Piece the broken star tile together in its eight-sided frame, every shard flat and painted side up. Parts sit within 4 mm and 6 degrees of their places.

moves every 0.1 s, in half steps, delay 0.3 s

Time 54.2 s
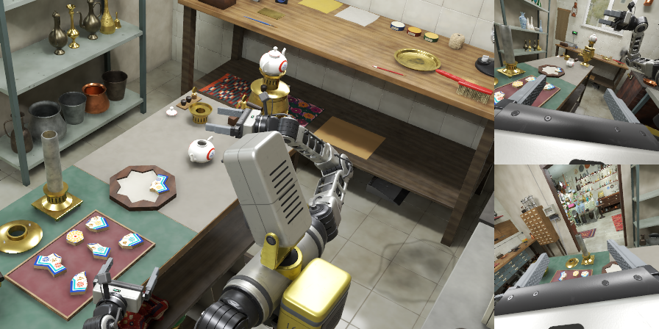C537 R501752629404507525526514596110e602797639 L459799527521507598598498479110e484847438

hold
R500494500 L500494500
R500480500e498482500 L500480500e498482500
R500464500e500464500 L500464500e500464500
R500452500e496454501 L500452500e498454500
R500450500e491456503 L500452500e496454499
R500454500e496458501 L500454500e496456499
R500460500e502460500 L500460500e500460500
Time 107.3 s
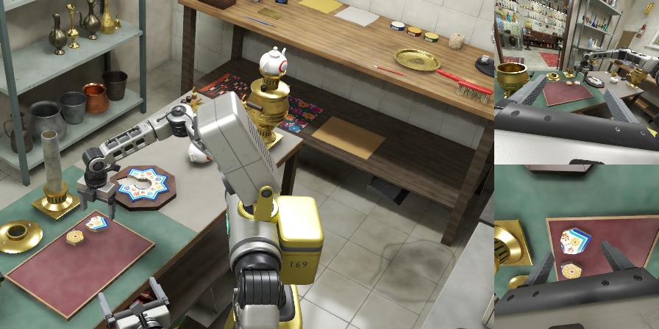C537 R416852628500600500592500462090e478774657 L459784494456507589589498545110e534831440

hold
R500524500
R500548500
R500548500
R498534502502500502500
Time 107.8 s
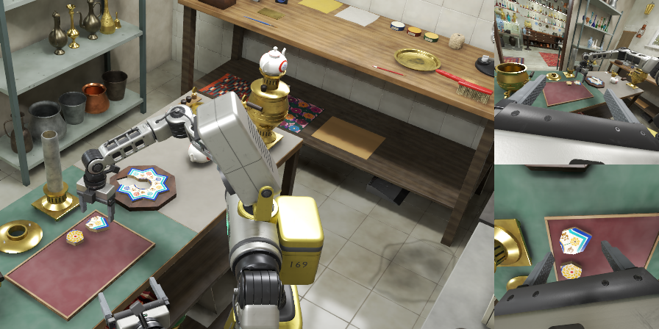C537 R415853627500600500592500462090e478775656 L459784494456507589589498545110e534831440

R500522500
R500514500
hold
hold
hold
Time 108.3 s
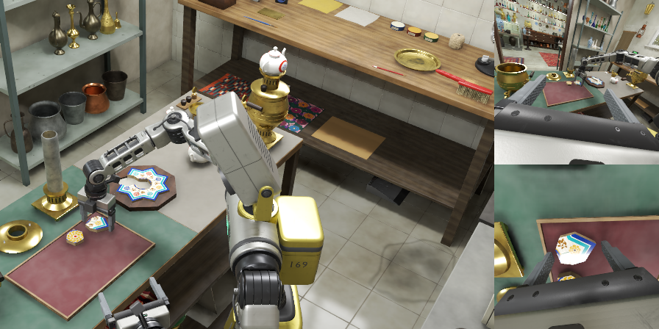C537 R415863627499600500592501462090e476779655 L459784494456507589589498545110e534831440

R500500500500500500460
R500500500500500500460
R500500500500500500460
R500500500500500500490
R500486500500500500490
R500460500500500500490
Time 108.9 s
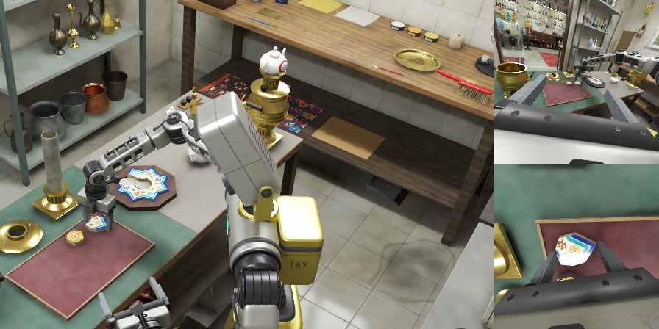C537 R415863627499600500592501462072e476779654 L459784494456507589589498545110e534831440

R513442508500518500500
R537442524502550502500e541468537 Le502500500
R553454537503572507500
R560470542504582513500
R560482544502586514500
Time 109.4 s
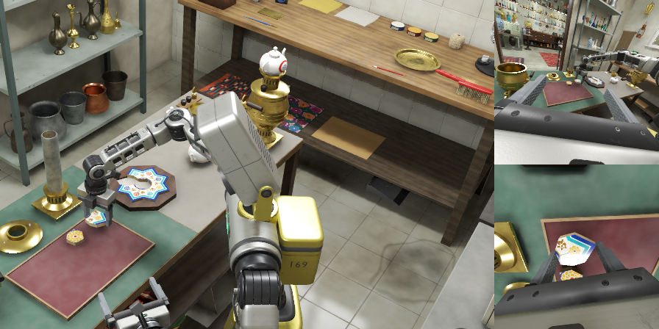C537 R416856628499600500590501457072e478776657 L459784494456507589589498545110e534831440

R554488543499586518500
R545492546497586518500
R539496549495586517500
R534498554491586517500
R529498557488588514500
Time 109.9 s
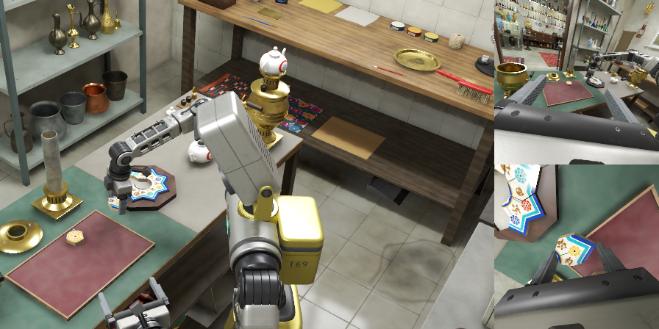C537 R431848639490599506538510408072e497774669 L459784494456507589590498545110e534831441

R521498558486588510500
R513500561485588508500
R506502562483586503500
R498502562482586499500
R490502563483586495500
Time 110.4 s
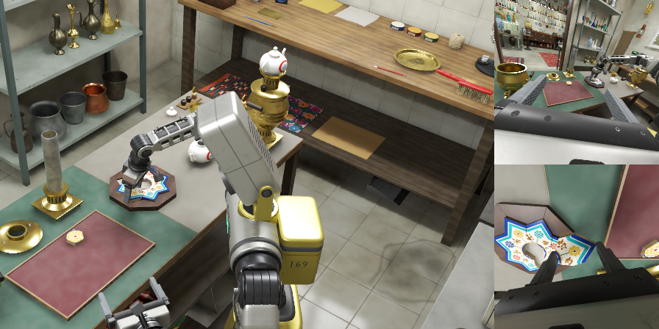C537 R440847653483598510458502409072e514776674 L459784494456507589589498545110e534831441

R482506562483584491500
R474508561485584490500e453492488 Le500500500
R466510561487584490500e440490484
R462512561491578492500e436494480
R467522555495566493500
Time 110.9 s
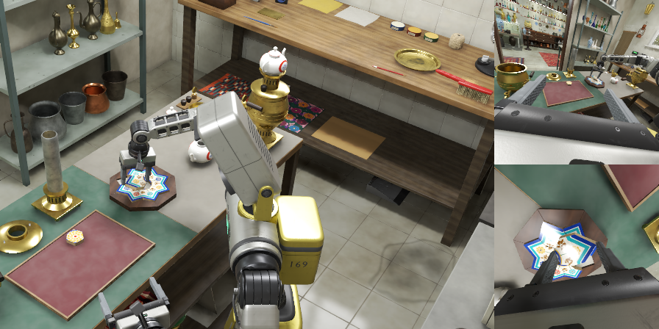C537 R439848670491599505406493468072e514776674 L459784494456507589589498545110e534831441

R473522544499546496500
R483520528500522498500
R491516517502508500500
R496512510
R499506504
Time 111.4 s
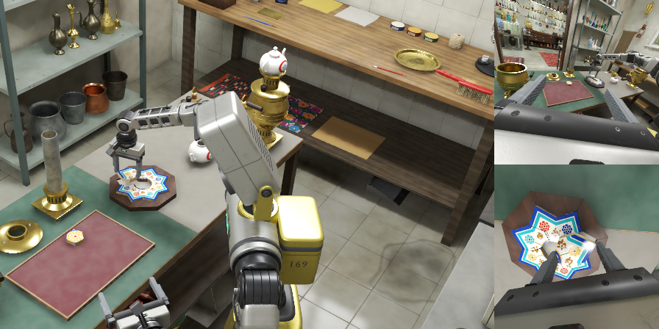C537 R431853685500600499405501531072e498776669 L459784494456507589589498545110e534831441

R500502502
hold
hold
hold
hold
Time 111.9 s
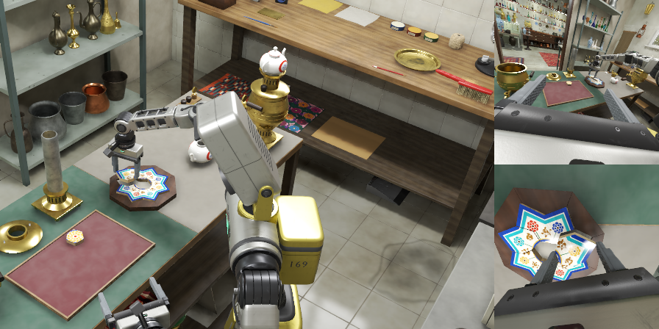C537 R430856687500600500406500535072e495777668 L459784494456507589589498545110e534831441

R502504500
R502510498
R500512498
R500510500
R500508500
R500508500
R500508500
